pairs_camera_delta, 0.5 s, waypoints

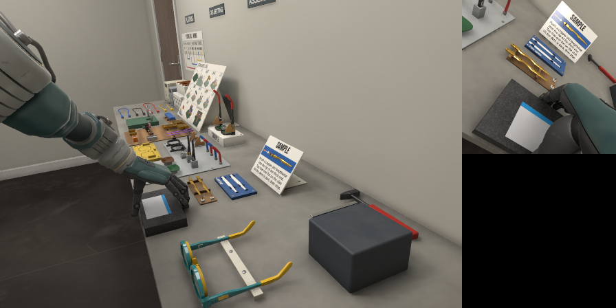R -171 123 751, 8 94 34, 93 -19 31, 96, tips 15 -10 124, 22 104 125, 4 105 125, -12 105 122, -27 101 104. Base. Camera 382, -7 -93 -35

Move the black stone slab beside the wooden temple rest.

position x=-1 y=+1 z=+0 rotation rx=-0.1 ry=-0.1 rz=+0.1 thumb thumb_x=+0 thumb_y=-3 thumb_z=-2 index index_x=-1 index_y=+2 index_z=-1 middle middle_x=+0 middle_y=+1 middle_z=+0 ring ring_x=+0 ring_y=+1 ring_z=+0 little little_x=-1 little_y=+4 little_z=-2 | base forward=+0 left=+0 turn_left=+0.0
